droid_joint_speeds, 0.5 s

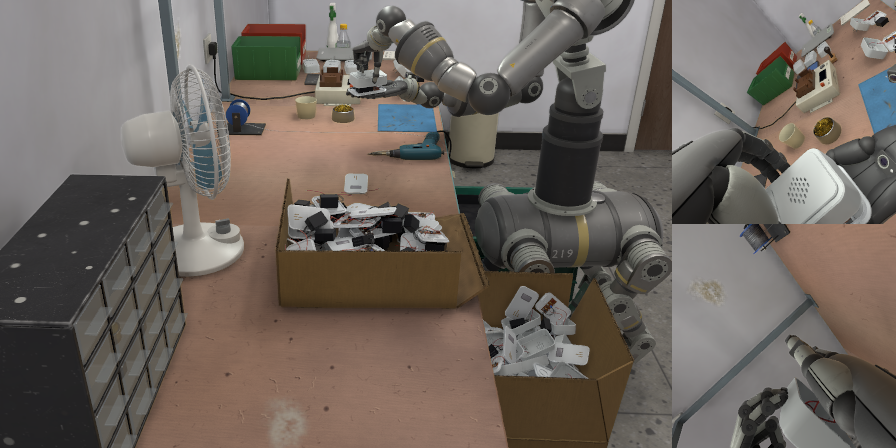R joints 10 -7 -15 97 -20 13 -171, 602 -32 983, 52 20 83, 82 18 -55, 25, tips 47 87 62, 22 121 81, 3 129 85, -15 122 82, -33 103 72. L joints 59 20 -41 97 59 -75 -18, 611 -8 972, 9 -9 -99, -40 91 -11, 48, tips 13 -8 105, 20 -68 105, 6 -68 105, -8 -36 47, -19 -35 43. Torso joints 236. Camera 791 1845 1533, -4 -88 -48, -100 5 -1

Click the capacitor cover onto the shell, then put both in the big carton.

[0.00, 0.00, 0.00, 0.00, 0.00, 0.00, 0.00, 0.69, 0.000, 0.000, 0.000, 0.000, 0.000, 0.000, 0.000, 0.000, 0.000, 0.000, 0.000, 0.000, 0.000, 0.000, 0.000, -0.01, 0.00, -0.01, -0.03, 0.03, 0.02, -0.07, 0.58, 0.000, 0.000, 0.000, 0.000, 0.000, 0.000, 0.000, 0.000, 0.000, 0.000, 0.000, 0.000, 0.000, 0.000, 0.000, 0.000]
